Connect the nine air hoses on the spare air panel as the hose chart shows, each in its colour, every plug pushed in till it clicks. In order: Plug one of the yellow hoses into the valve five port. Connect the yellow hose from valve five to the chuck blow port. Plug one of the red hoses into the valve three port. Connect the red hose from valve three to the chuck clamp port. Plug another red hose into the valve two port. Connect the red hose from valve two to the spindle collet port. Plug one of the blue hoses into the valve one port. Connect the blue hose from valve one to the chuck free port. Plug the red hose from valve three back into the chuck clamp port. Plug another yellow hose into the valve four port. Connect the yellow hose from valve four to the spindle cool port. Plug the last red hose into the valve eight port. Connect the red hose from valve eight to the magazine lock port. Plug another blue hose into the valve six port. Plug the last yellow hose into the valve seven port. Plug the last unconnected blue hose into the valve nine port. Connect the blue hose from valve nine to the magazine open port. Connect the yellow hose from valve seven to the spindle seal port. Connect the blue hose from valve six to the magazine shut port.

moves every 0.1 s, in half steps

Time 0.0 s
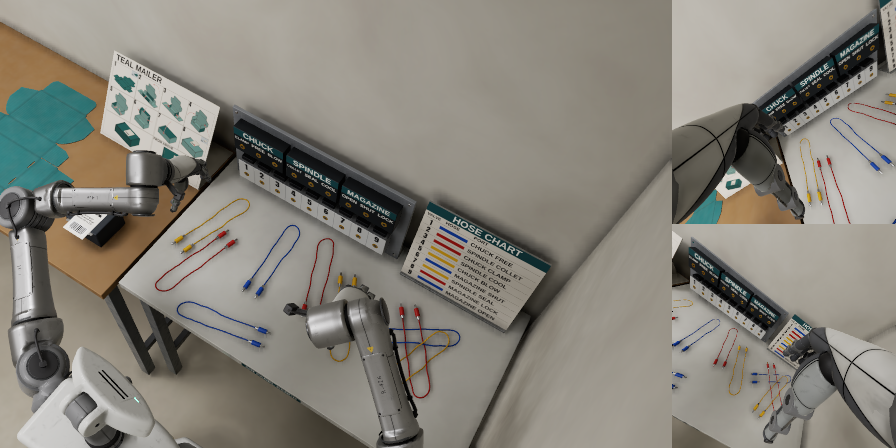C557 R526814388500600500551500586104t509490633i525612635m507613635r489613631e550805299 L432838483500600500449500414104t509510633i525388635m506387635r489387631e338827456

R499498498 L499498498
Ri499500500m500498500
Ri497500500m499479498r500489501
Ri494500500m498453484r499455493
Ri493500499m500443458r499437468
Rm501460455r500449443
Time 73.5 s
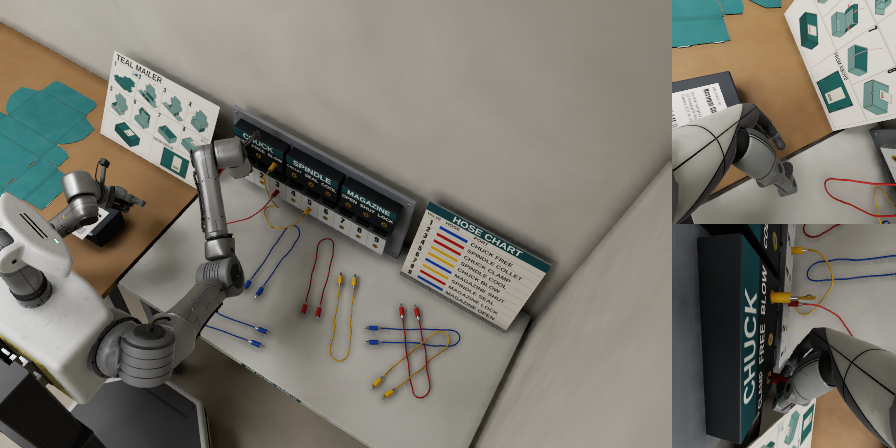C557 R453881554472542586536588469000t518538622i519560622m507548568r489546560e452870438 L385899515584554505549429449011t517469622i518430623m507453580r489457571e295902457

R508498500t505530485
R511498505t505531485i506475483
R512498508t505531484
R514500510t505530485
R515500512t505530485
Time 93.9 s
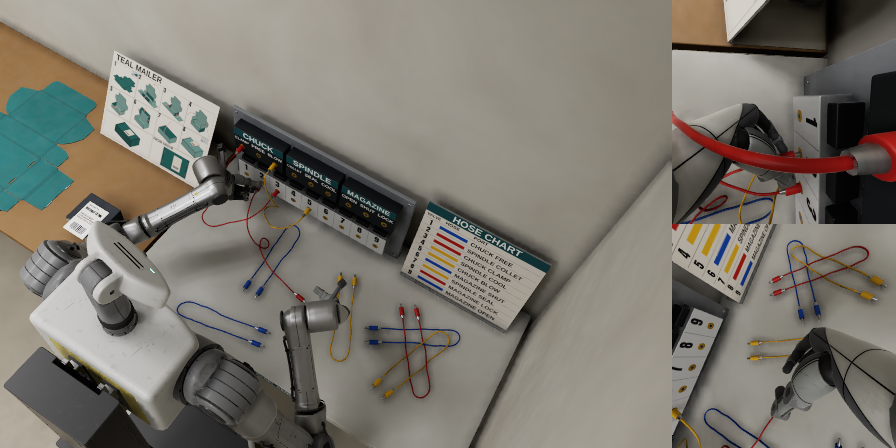C557 R522899444467554577568571479011t516531622i518570623m507547580r489543571e514901337 L469914544590540518543412480000t518461622i519439623m507451567r489453560e370891473

L500496515t504470484
L502498515t504470484
L504498516t504470484
L506498516t504470484
L508500517t504470484
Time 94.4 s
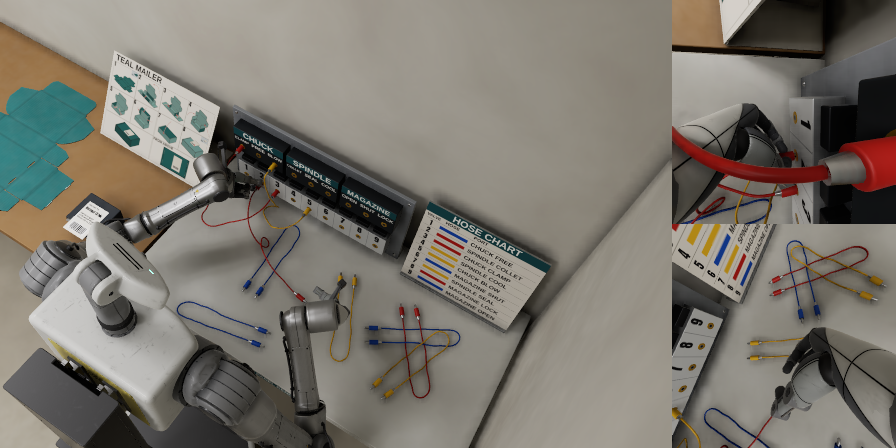C557 R522899444467554577568571479011t516531622i518570623m507547580r489543571e514901337 L469913546590540518543412481000t518461622i519439623m507451567r489453560e372890474

L509500519t503470484
L506498514t503470484
L508498517t503470485
Lt503470485
Lt503470485
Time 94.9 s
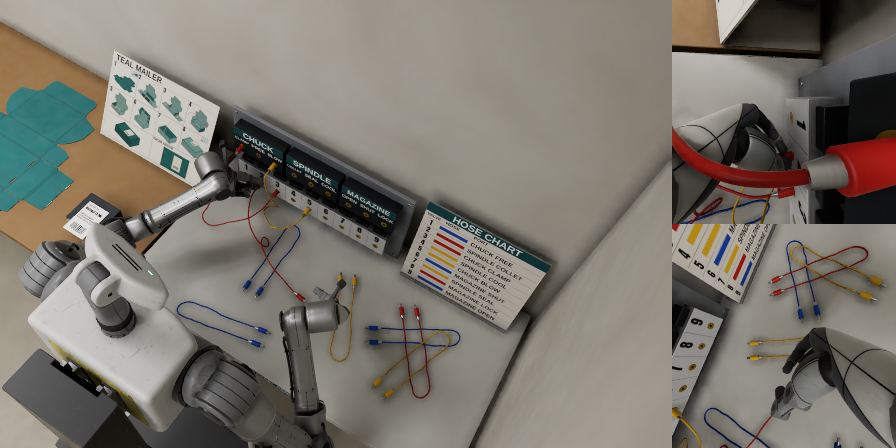C557 R522899444467554577568571479011t516531622i518570623m507547580r489543571e514901337 L470913547590540517543412481000t518461622i519439623m507451567r489453560e373889475

Lt503470485
Lt503470485
Lt503470485
Lt503470485
Lt503475489i505522486
L504498509t501490497i502509496
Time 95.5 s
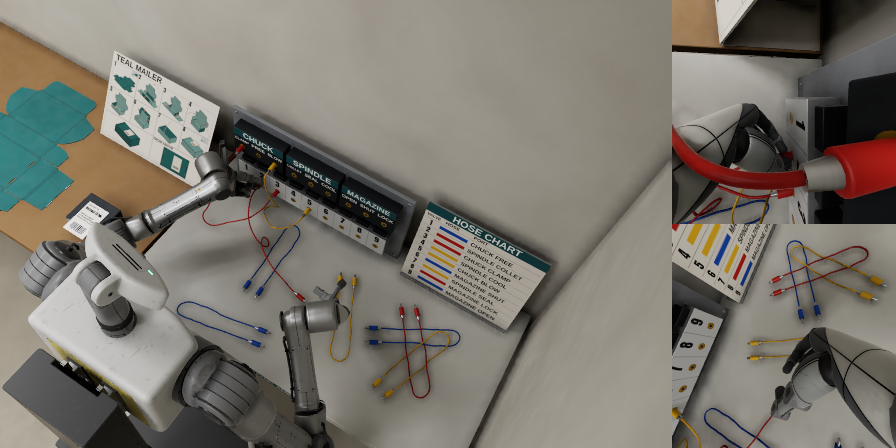C557 R522899444467554577568571479011t516531622i518570623m507547580r489543571e514901337 L470913547590540518543412481000t518461622i519439623m507451567r489453560e373889475

L501498504t500501500i500500501
Li500499500
Lt500501500
Lt500501500i500498500
Lt499503500i499497500
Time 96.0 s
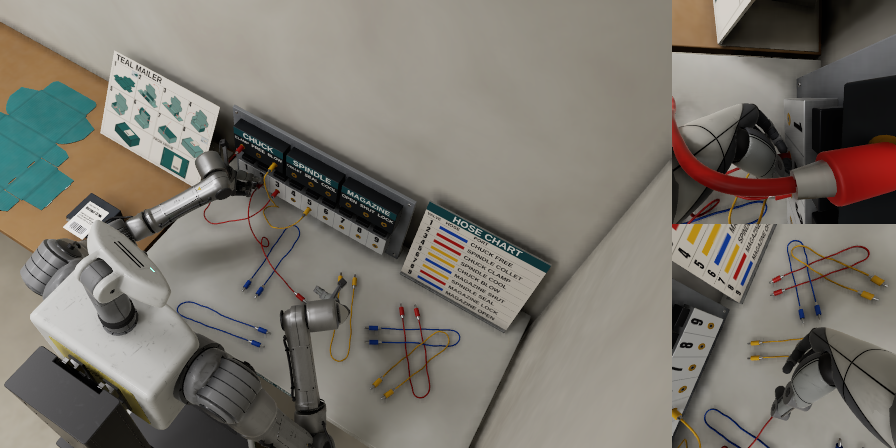C557 R522899445467554577568571479011t516531622i518570623m507547580r489543571e514901337 L470913548590540518543412481002t517463622i519437623m507451567r489453560e373889475

L499498498t499507500i499492500m500501503r500501503
L497498497t499508500i499493500m500501506r500501505
L481492495t499505500m500501506r500501506
L461482489t500500501m500500507r500501506
L442476476m500500506r500501505e446506491
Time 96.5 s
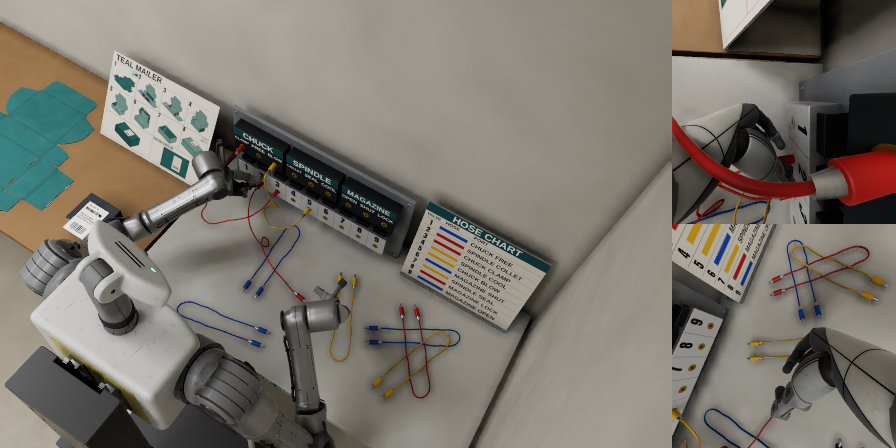C557 R522899444467554577568571479011t516531622i518570623m507547580r489543571e514901337 L467912547590540518543412481013t516471622i518429623m507453575r489455567e370890474

L430476460m500500505r500502504e434510484
L426480438t500499500e442530453
L425486419e449544430
L427490405r500500501e450546418
L428492401500504500500m500500501e459546410
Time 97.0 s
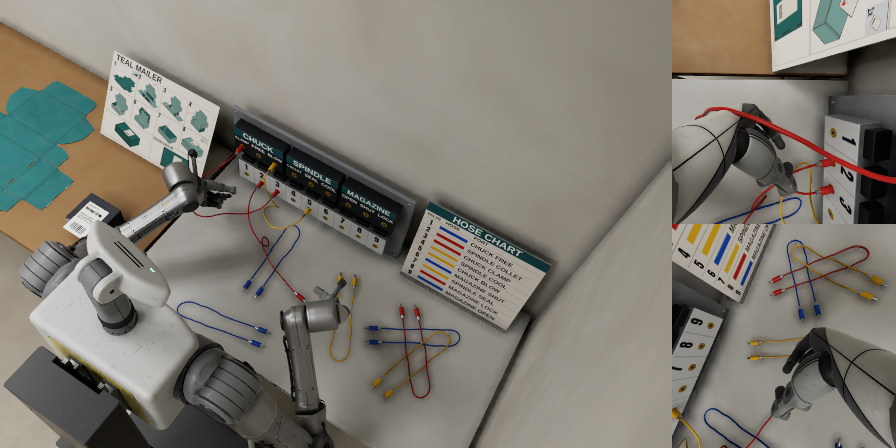C557 R522899444467554577568571479011t516531622i518570623m507547580r489543571e513900336 L448908530590540518543412480012t516469622i518429623m507453579r489457571e354898460

L439492396500516500500
L455492392501528502500
L470496396501540502500
L478494399504550499500
L509492413505558497500
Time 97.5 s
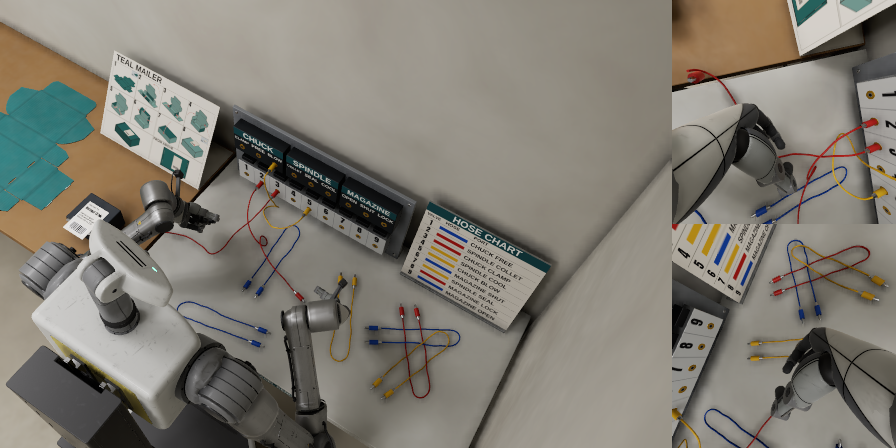C557 R522899444466554577568571480011t516531622i518570623m507547580r489543571e514901336 L440906503590542493538414467011t516469622i518429623m507453580r489457571e342901449

L529498425504560499500
L538498432506560502500
L538496430508560502500
L540494430512558501500
L543494435516558500500
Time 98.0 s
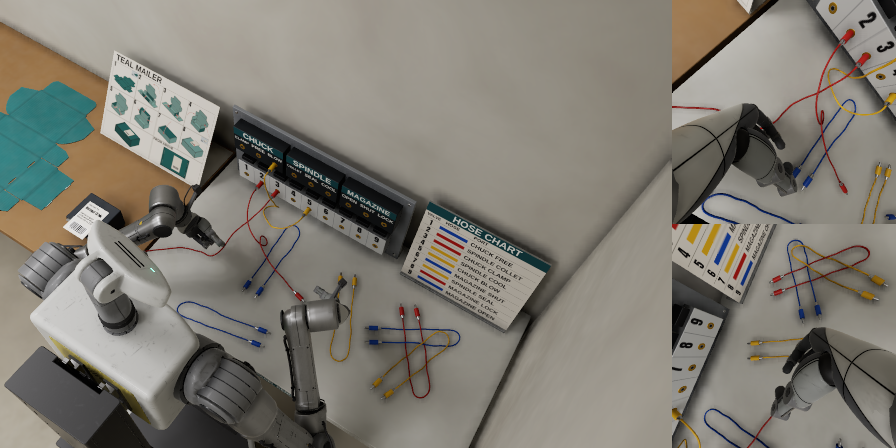C557 R522899445467554577568571479011t516531622i518570623m507547580r489543571e514900337 L448905483575546452516417446011t516469622i518429623m507453580r489457571e341897456

L551498443521556500500
L558500449526554497500
L564502457533548494500
L568502465536546491500
L570504474539542488500
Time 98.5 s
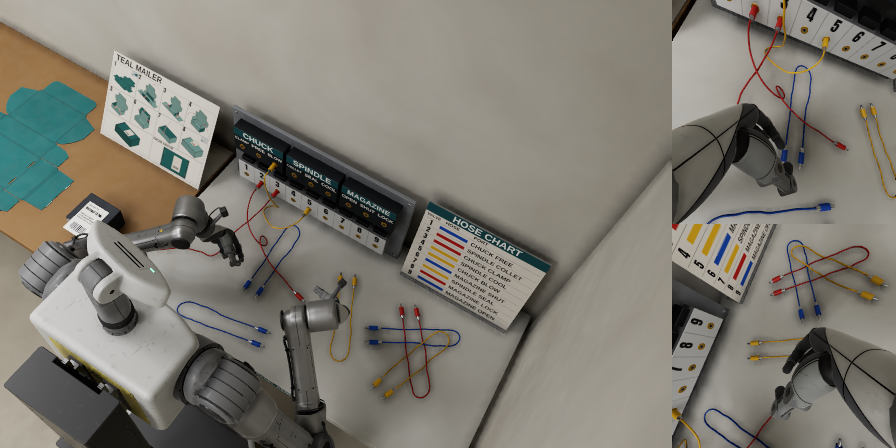C557 R522899445467554577568571479011t516531622i518570623m507547580r489543571e514900337 L462906470550559436484434427011t516469622i518429623m507453580r489457571e352895465

L569506482542538485500
L572508487543534481500
L573510491544530477500e534500505
L574510494543530472500
L575512492541530470500
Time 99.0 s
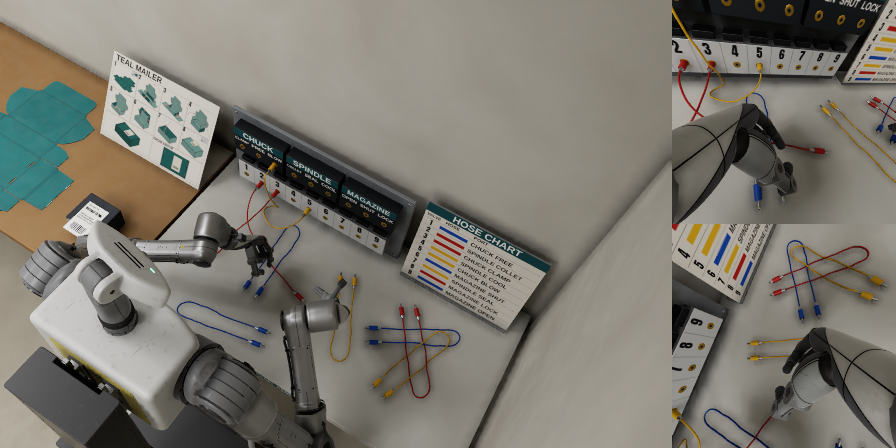C557 R522899444467554577568571479011t516531622i518570623m507547580r489543571e514901337 L481910468542574447451470418011t516469622i518429623m507453580r489457571e363894468

L574524489537528471500
L571538484531524471500
L555546482520516479500
L534544480510506488500
L516528488504500495500
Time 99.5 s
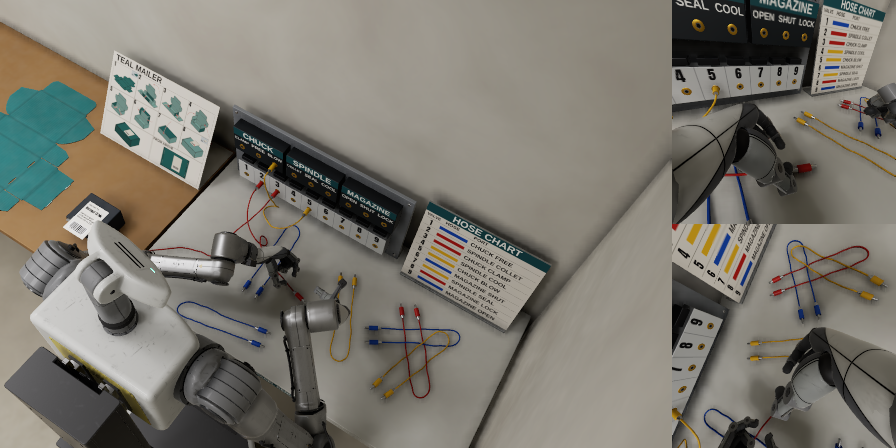C557 R522899444467554577568571479011t516531622i518570623m507547580r489543571e514900337 L497919464547577456433499426011t516469622i518429623m507453580r489457571e369898463

L504510495
hold
hold
hold
hold
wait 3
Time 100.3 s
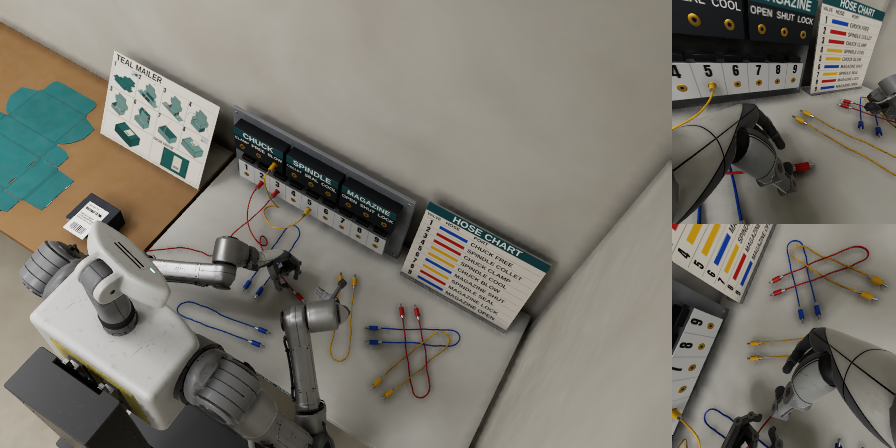C557 R522899444467554577568571479011t516531622i518570623m507547580r489543571e514900337 L498921464548577457433500426011t516469622i518429623m507453580r489457571e370899461

L507512489500504500500
L517528478500508500500
L522536473500510500500
L521538475501508498500
L514534481
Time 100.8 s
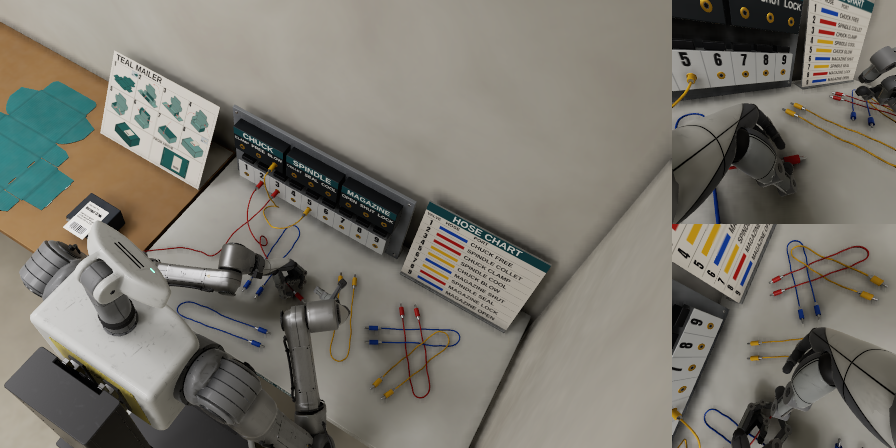C557 R522899444467554577568571479011t516531622i518570623m507547580r489543571e514900337 L502928459545576454429500430011t516469622i518429623m507453580r489457571e373900459

L508526488
L502514494500500500500
hold
hold
Lt500499500i500501500
Lt500496500i500504500
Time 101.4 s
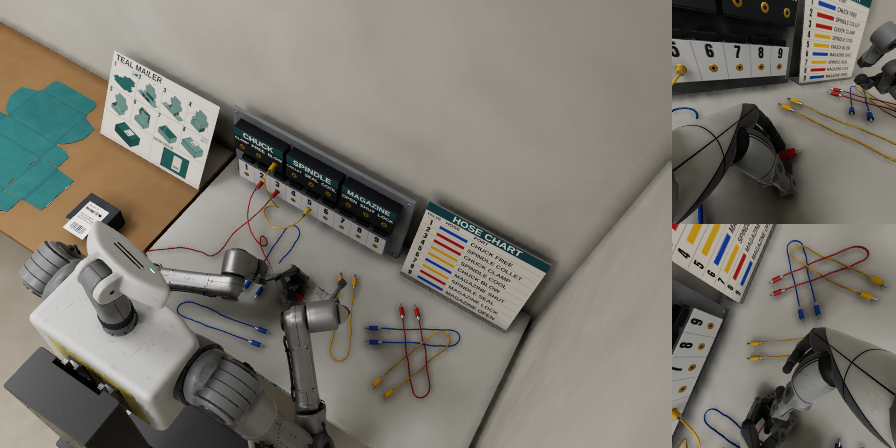C557 R522899444467554577568571479011t516531622i518570623m507547580r489543571e514900337 L504931457545576454428500430011t517468622i518429623m507453580r489457571e374901457

hold
Lt501496501i501504501
Lt501496501i501504501
Lt501496500i501505500
Lt501495500i500506500
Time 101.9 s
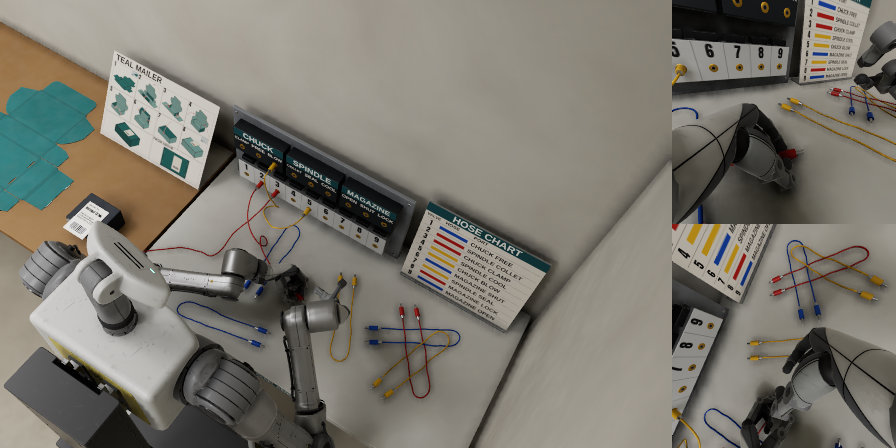C557 R522899444467554577568571479011t516531622i518570623m507547580r489543571e514900337 L504931457545576454428500430002t517463622i519435624m507453580r489457571e374901457

Lt500497499i500504498
Lt501491497i501509495m500500497r500500497
Lt502485494i503515492
Lt502484494m500500496r500500497
Lt502485495m500500497r500500497
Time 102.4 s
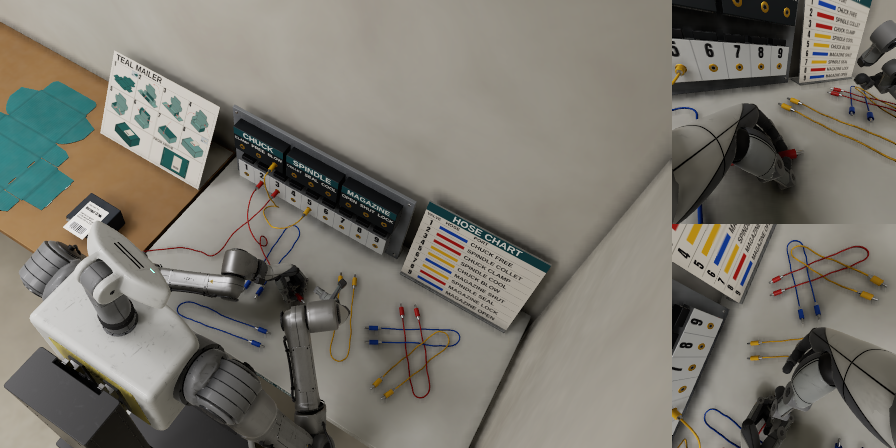C557 R522899444467554577568571479011t516531622i518570623m507547580r489543571e514901337 L504931457545576454428500430000t518461622i520437623m507453577r489457568e374901457

Lt502485495i502514493m500500497r500500497
Lt501485495m500500497r500500497
Lt501485495m500500497r500500497
Lt501485495m500500497r500499497
L498496499t501485495m500500497r500499497
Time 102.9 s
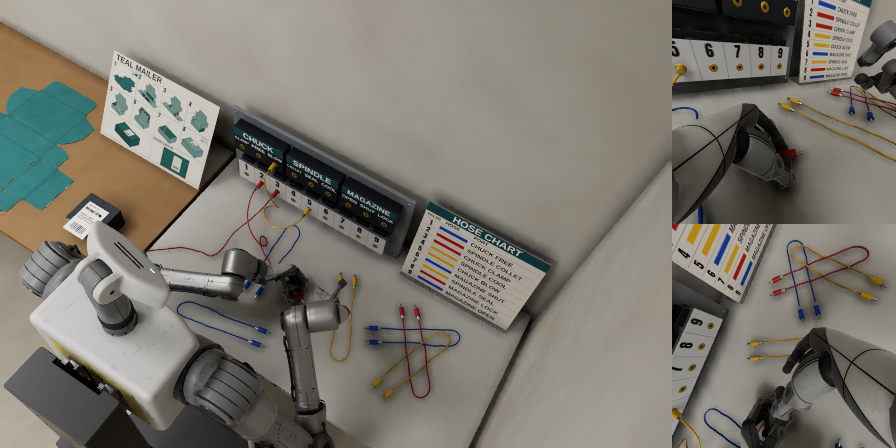C557 R522899444467554577568571479011t516531622i518570623m507547580r489543571e514900337 L504931457545576454428500430000t518461622i520437624m507453572r489456563e374901457

L496476505498496501500t501485495m500500497e503492513
L496448513495490505500t501488495i501513494m500499497r500499498e507488521
L491422525489482511500t501492497i500508496e515484527
L489408534481476517500t501490496i501510495r500498499e526478532
L484408541473470522500t501489496i502512495e536472537
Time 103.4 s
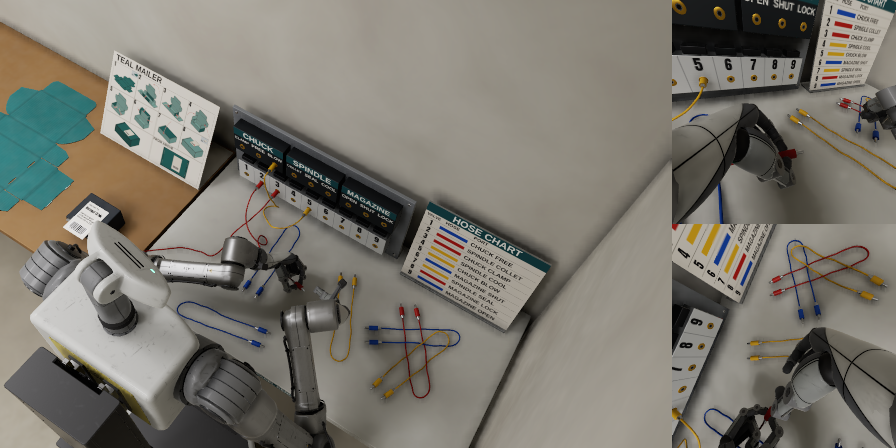C557 R522899444467554577568571479011t516531622i518570623m507547580r489543571e514901337 L502917462545576453438489423001t518461622i519437624m507452568r489454561e377898462

L481418547466466526500t501487495i502513493e539468540
L480430550460466526500t501486495i502514493
L479440552458466524500t501485494i502515492
L477444552457466521500t501485494
L476446549457464519500t501485494
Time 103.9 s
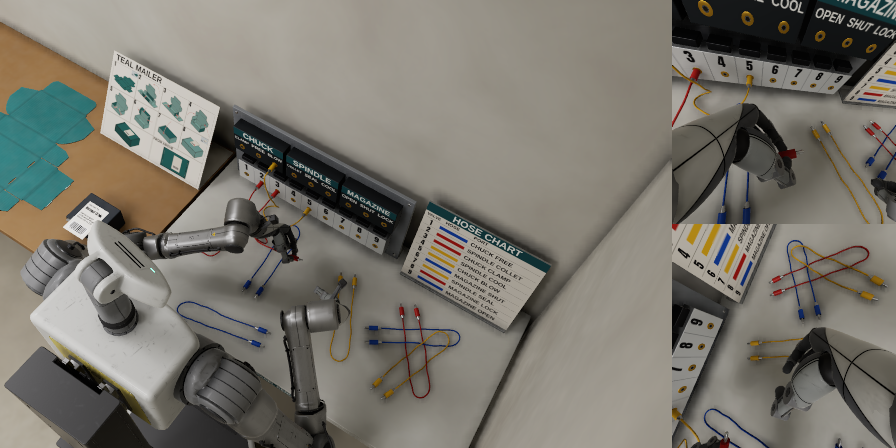C557 R522899444467554577568571479011t516531622i518570623m507547580r489543571e513900337 L498900475547566442469450419000t518461622i519437624m507452568r489453560e385891469

L474448549459462514500t501485494
L474450551462458510500t501485494
L472456550465454507500t501485494
L472460548468450504500t501485494
L473464546473448501500t501485494e501504496
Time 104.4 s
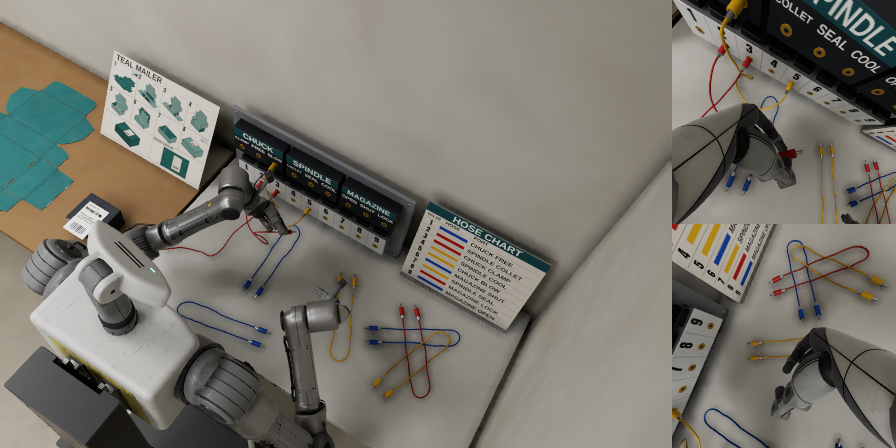C557 R522899444467554577568571479011t516531622i518570623m507547580r489543571e513900337 L492887488566550444503424436000t518461622i519437624m507452568r489453560e389890470

L472468542480446499500t501485494e485496510
L472470540484444498500t501485495e481500507
L474474541488442497500t501487496i502513494e496508493
L477476537491442495500t501489496i502511495e510514480
L479478538491442495500t501487495i502513494e514510481
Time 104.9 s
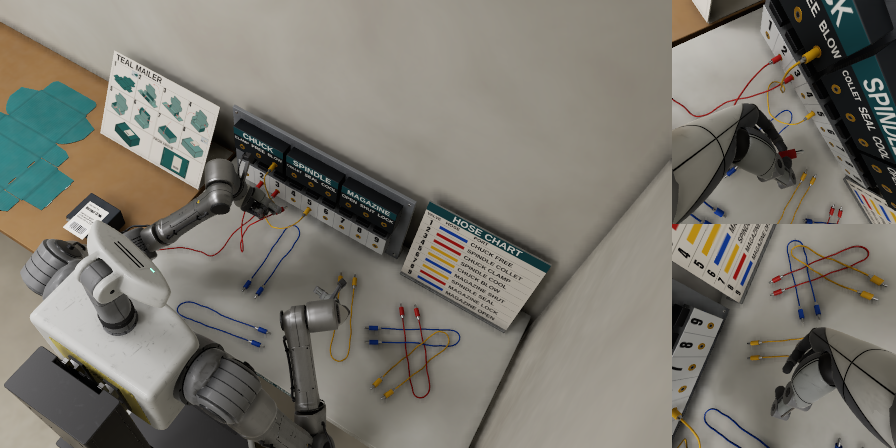C557 R522899444467554577568571479011t516531622i518570623m507547580r489543571e514901337 L487880500588542477529415456000t518461622i519437624m507452568r489453560e388891469

L483482541493442494500t502486494i503514492e502498499
L491488549493444494500t501485494i503515492e504492507
L506502560497460497500t501487495i502513493e514488510
L521514566499476498500t501489496i502511495e522486512
L527520559501488498500t501487496i502513494e519484514
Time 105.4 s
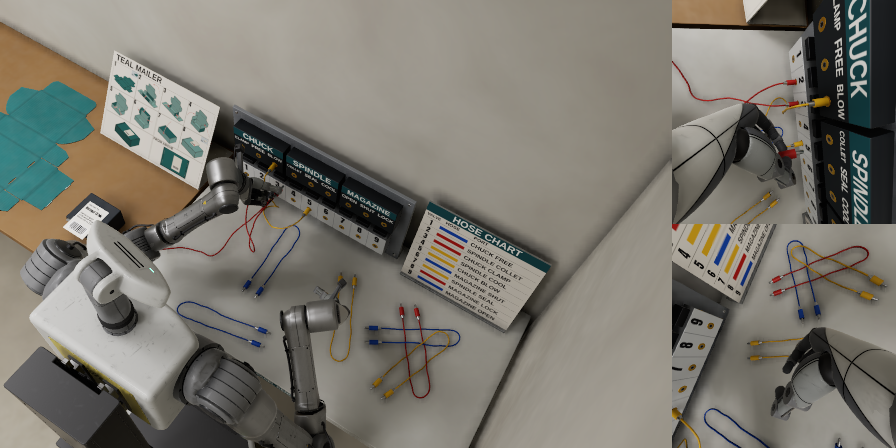C557 R522899444467554577568571479011t516531622i518570623m507547580r489543571e513900337 L487879516592538512540412474000t518461622i519437624m507452568r489453560e390889470

L523518544t502486495i503514493e515486512
L512510524t501485494i503515492
L502502507500500500500t502485494
Lt501487495i502513493
Lt501492497i502509496m500499499
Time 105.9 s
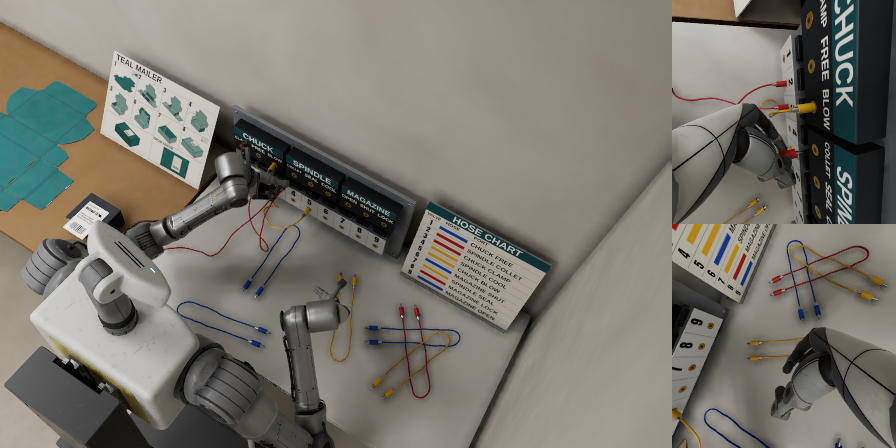C557 R522899444467554577568571479011t516531622i518570623m507547580r489543571e513900337 L491882522592538514540412476000t518461622i519437624m507452568r489453560e392888472

L498500499t500493498i501507497
hold
Lt501493498
hold
hold
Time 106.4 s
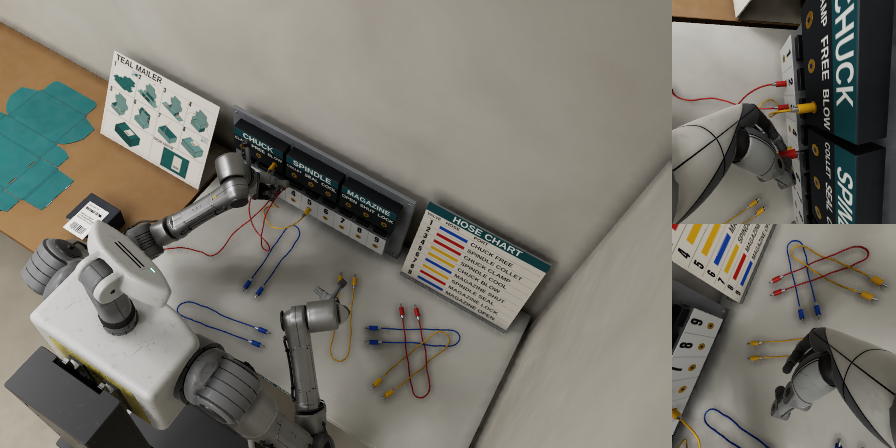C557 R522899444467554577568571479011t516531622i518570623m507547580r489543571e513900337 L491882522592538514540412475001t518461622i519437624m507451567r489453560e392888472

hold
hold
hold
hold
hold
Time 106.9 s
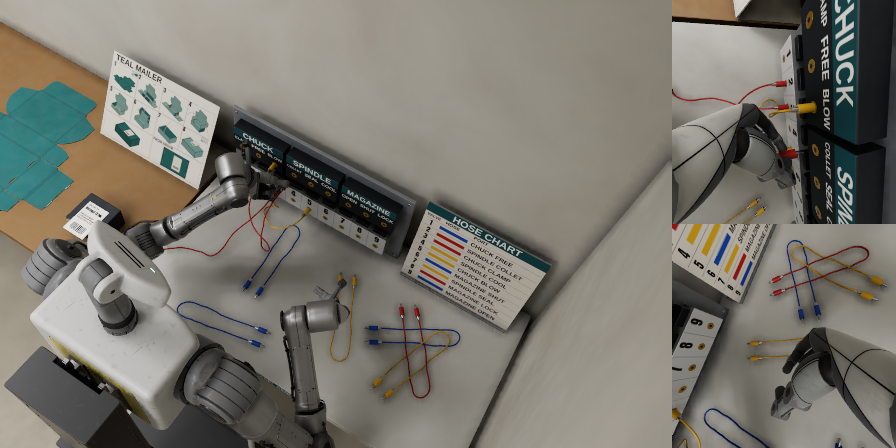C557 R522899444467554577568571479011t516531622i518570623m507547580r489543571e513900337 L491882522592538514540412475001t518461622i519437624m507451567r489453560e392888472

hold
hold
hold
hold
hold
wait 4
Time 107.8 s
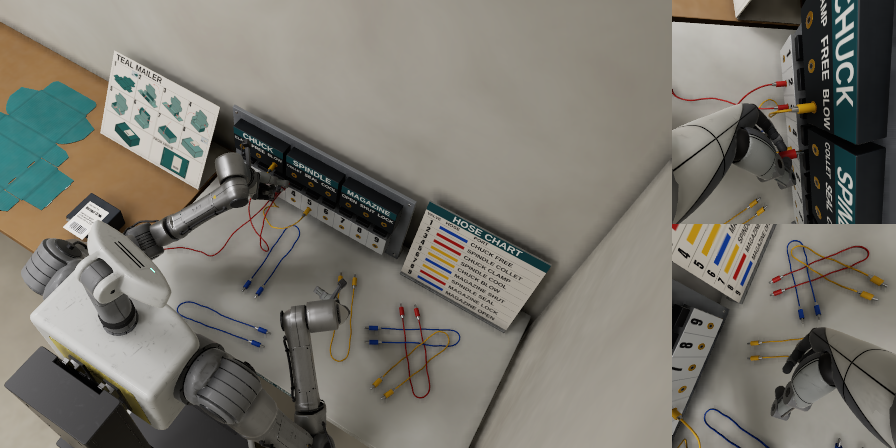C557 R522899444467554577568571479011t516531622i518570623m507547580r489543571e513900337 L491882522592538514540412475001t518461622i519437624m507451567r489453560e392888472

hold
L501496504498502501500t501491497i502509496m500501501
L506496510493504504500t501486495i502514493
L507494512492506506500t502485494i503515492
L507494512493506504500t501485494
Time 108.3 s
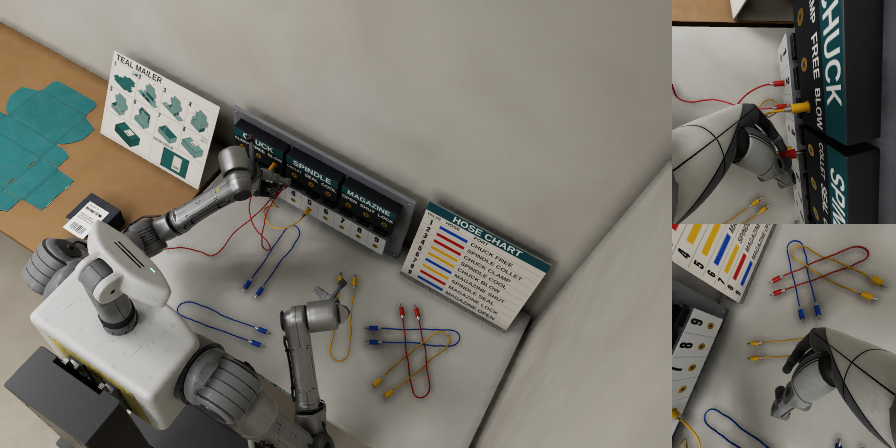C557 R522899444467554577568571479011t516531622i518570623m507547580r489543571e513900337 L492881524591541509542412478000t518461622i519437624m507452568r489453560e394885474

L505496512495504503500t501485494
L504496509t502485494
L504496509t502484493i503516491
L504498509t502481492i504519489
L506498510t502478490i504522487
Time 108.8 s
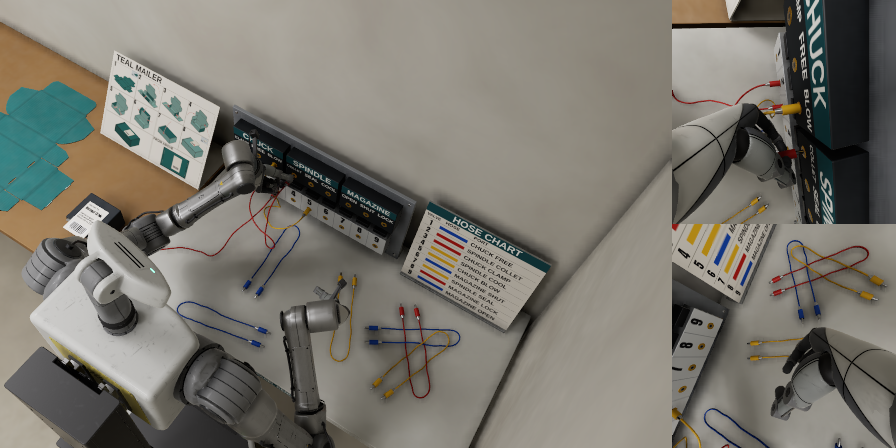C557 R522899444467554577568571479011t516531622i518570623m507547580r489543571e513900337 L494882527591542508542412479000t518460622i519437624m507452568r489453560e396882476

L504496509t503475488i506524485
L502496507t503472487i506526483
Lt504470485i507529481
Lt504470485
Lt504470484i507529480
Lt504470484
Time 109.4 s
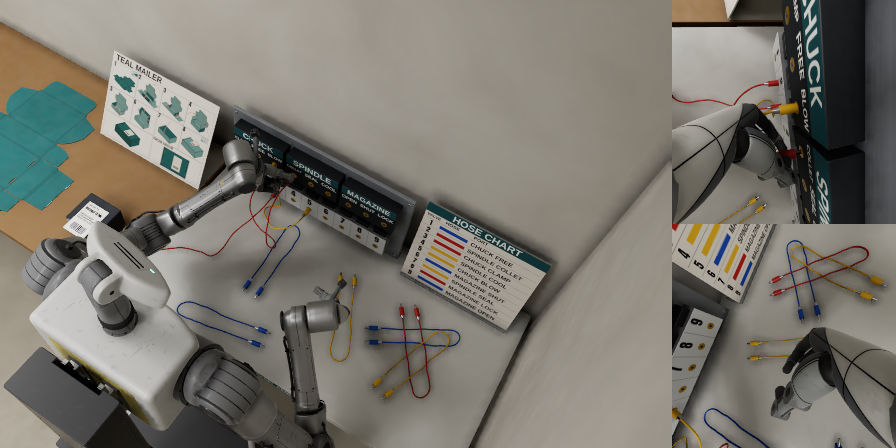C557 R522899444467554577568571479011t516531622i518570623m507547580r489543571e514900337 L494881527591541508542412480000t518460622i519437623m507452568r489453560e397882476

L502498507t504470484
L504498509t504470485
L505498514t504471485
L506498516t504471485
L506498516t504470485
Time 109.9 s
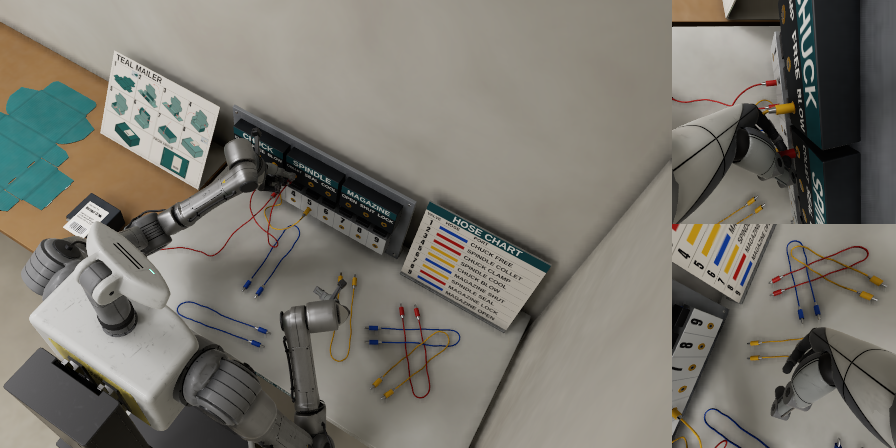C557 R522899444467554577568571479011t516531622i518570623m507547580r489543571e514900337 L495881529591541508542412480000t518460621i519437623m507452568r489453560e398881476

L507498519t504471485
L507498521t504471485
L508498523t504471485
L509498521t503471485
L507498521t503471486i506528481
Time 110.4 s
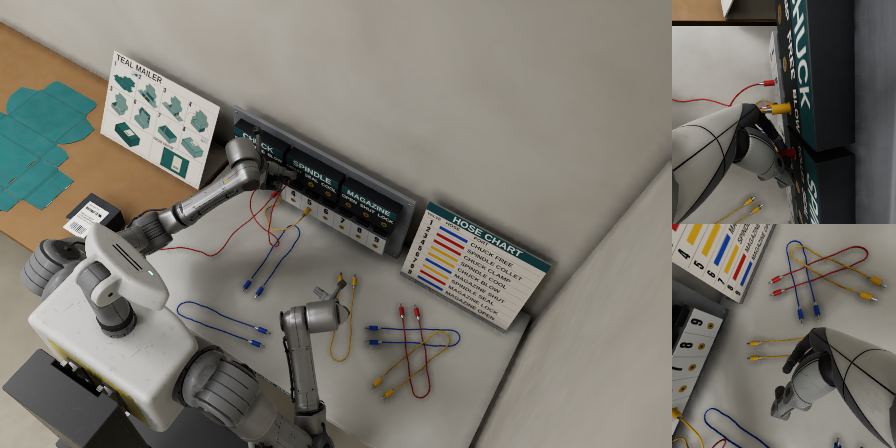C557 R522899444467554577568571480011t516531622i518570623m507547580r489543571e514900337 L496881530591541509542412480000t518460621i519437623m507452568r489453560e399880477

Lt503471486
Lt503471486
Lt503471486
Lt503470486
Lt503470486
Lt503471486i506528482
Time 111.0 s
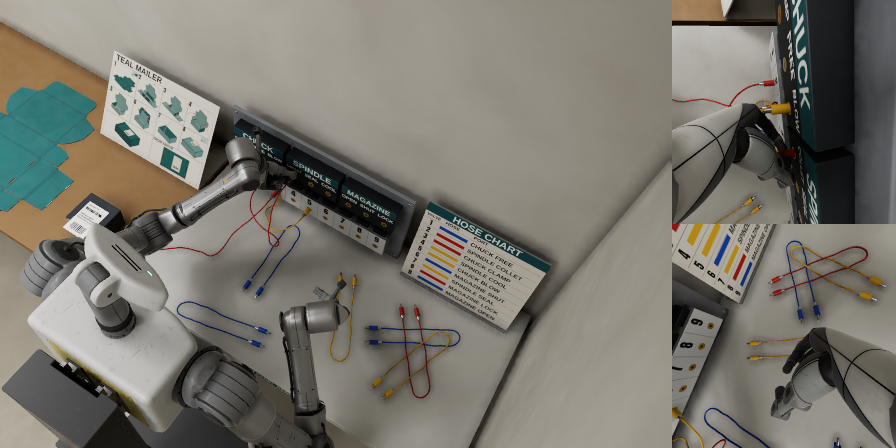C557 R522899444467554577568571480011t516531622i518570623m507547580r489543571e514900337 L496881530591541509542412480000t518460621i519437623m507452568r489453560e399880477

L504498516t502479491i504521488m500500502r500501502
L501498511t500495498i501505497m500501507r500501506
Lt499507501i499494501m500502509r500503510
Lt499509502i499492501m500500507
L500498506t499509501i499492501m500500502r500501505
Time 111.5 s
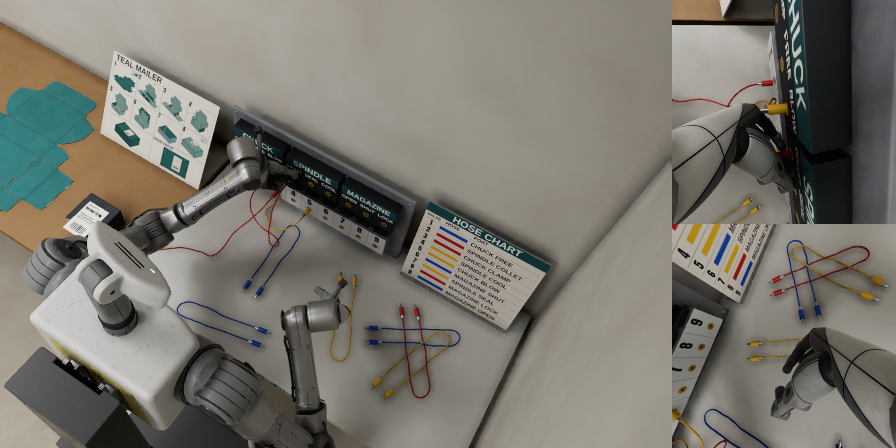C557 R523899445467554577567571479011t516531622i518570623m507547580r489543571e514900337 L497882531590541510543412480009t517467622i518431624m507453577r489457570e399880477

Lt499505501i499495501m499500502
Lt500501500m499500503
L495494505t500499500i500499500
L479486502
L457478498t500499500i500501500e470500512
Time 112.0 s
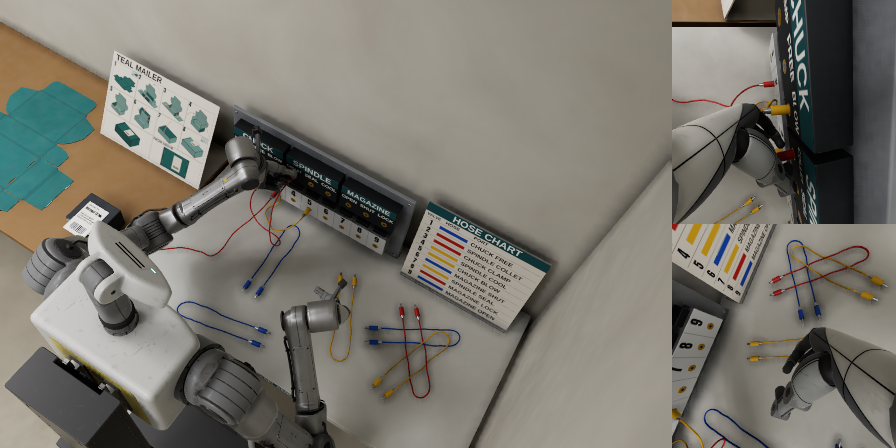C557 R523900444467554577567571479011t516531622i518570623m507547580r489543571e514900337 L495881530591541509542412480013t516469622i517427624m506453580r489456571e398881477

L435472488i500502500e456508511
L420470474i500503500
L417474448501506502500
L421484424503510505500i500502499
L435496412509522511500e448526486
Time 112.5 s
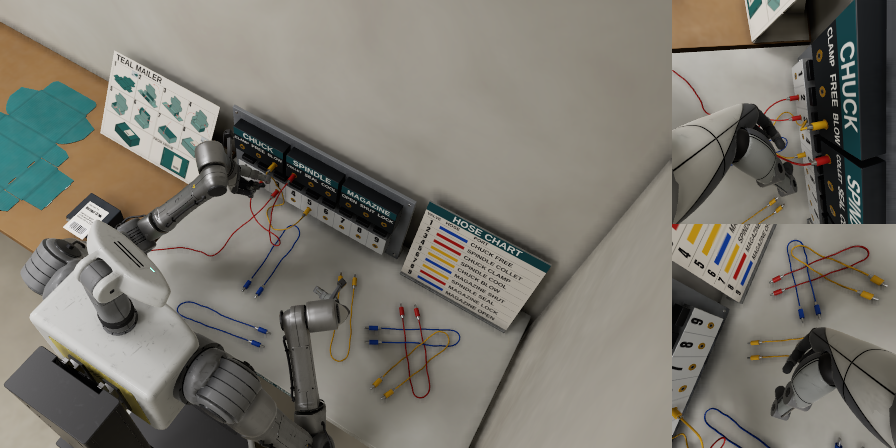C557 R522899444467554577568571479011t516531622i518570623m507547580r489543571e513901337 L475875518590543506543413476012t516469622i518429624m506453580r489456572e386887474

L452508410517534519500e449514496
L472516420523542523500i500501500e457502505
L486520430527546522500e466494511
L491522433530548521500e465492513
L493522434530548519500e467492514
